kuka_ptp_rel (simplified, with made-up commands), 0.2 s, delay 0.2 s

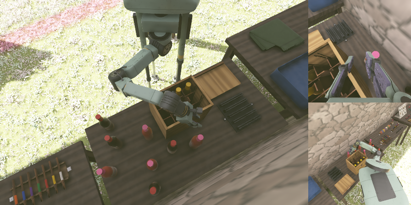R joints 37 97 -64 98 -66 83 -21, 702 228 1043, 1 56 -83, 100 -4 -1, 34. Torso joints 613. Base. Camera 960 98 1860, -38 -10 -92, -12 99 -6

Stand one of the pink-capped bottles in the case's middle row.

PTP_REL {A1 -1.40, A2 -0.07, A3 -1.87, A4 -1.54, A5 -1.88, A6 -1.49, A7 1.39}
